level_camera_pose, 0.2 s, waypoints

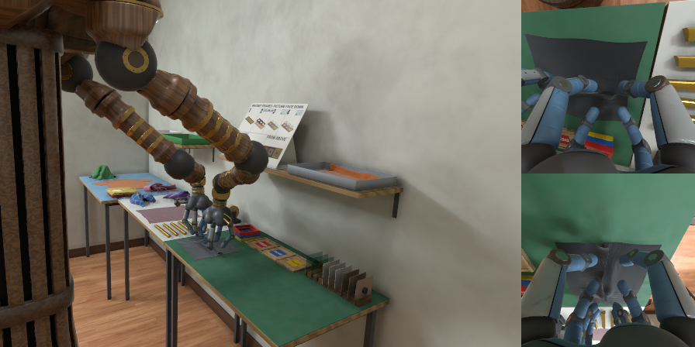R -175 578 1474, -11 98 15, -98 -14 16, 60, tips 0 -40 179, 40 0 179, 0 40 179, -41 0 179. L -256 576 1602, 11 98 -15, -98 13 16, 60, tips 0 40 179, 41 0 179, 0 -40 179, -40 0 179. Base. Camera 627, 1 17 98, 100 -5 0
R456644619489598515402486516060t500500500i500500500m500500500r500500500 L436644651511598485402513516060t500500500i500500500m500500500r500500500 B500500500

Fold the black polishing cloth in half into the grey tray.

R455646619489598516402486516060 L436645650511598484402514516060r499501500
